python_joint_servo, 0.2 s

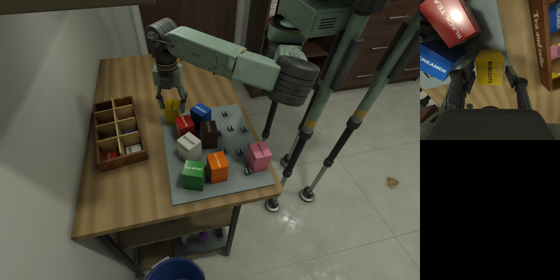R joints -68 107 80 116 70 91 59, 645 50 884, 0 0 -100, 95 -33 0, 63. Torso joints 579. Base. Camera 681 687 1410, -17 -64 -75, -97 26 1
arm.servo_j([-1.185, 1.864, 1.390, 2.022, 1.228, 1.594, 1.035])
arm.gripper.move(0.063)
torso.move(0.579)
base.move(0.000, 0.000, 0.000)

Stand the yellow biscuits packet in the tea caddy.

arm.gripper.move(0.048)
